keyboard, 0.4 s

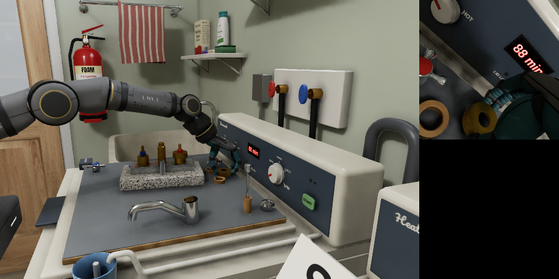R 41 301 804, 0 100 0, 98 0 19, 34, tips 12 15 104, 20 62 105, 6 62 105. Base. Camera 335, 0 25 97, 100 0 0

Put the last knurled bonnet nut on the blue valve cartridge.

> a26 r57 s5 q13 x15
